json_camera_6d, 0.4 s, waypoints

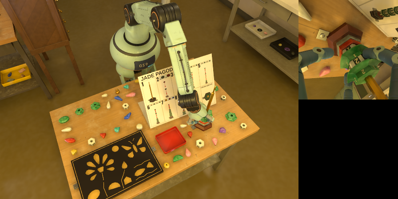R 276 96 1125, 42 38 82, 79 -61 -12, 58, tips 0 -37 139, 31 19 139, -32 19 139. Base. Camera 1029, -2 -61 -79
{"arm": {"position": [0.276, 0.096, 1.125], "rotation": [-0.448, -0.697, 0.559, 0.787, -0.605, -0.124], "gripper": 0.058, "thumb": [0.000, -0.037, 0.139], "index": [0.031, 0.019, 0.139], "middle": [-0.032, 0.019, 0.139]}, "base": [0.000, 0.000, 0.000]}

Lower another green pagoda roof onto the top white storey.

{"arm": {"position": [0.251, 0.099, 1.109], "rotation": [-0.447, -0.699, 0.558, 0.786, -0.605, -0.129], "gripper": 0.058, "thumb": [0.000, -0.037, 0.139], "index": [0.032, 0.018, 0.139], "middle": [-0.032, 0.018, 0.138]}, "base": [-0.001, 0.000, 0.000]}
